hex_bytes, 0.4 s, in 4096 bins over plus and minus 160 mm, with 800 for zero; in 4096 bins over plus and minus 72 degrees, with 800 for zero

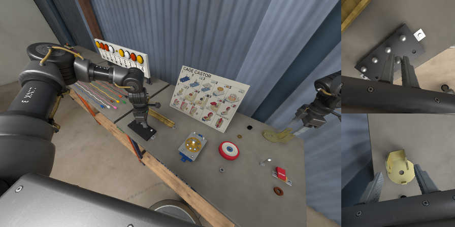R 656 487 364, 0 100 0, -38 0 -93, 60. L -148 521 417, -1 100 0, -1 0 -100, 15. Base. Camera 595, 0 72 70, 100 0 0

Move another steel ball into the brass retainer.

800800800800800800742C2D9B870C8057FC7C0E52800800800
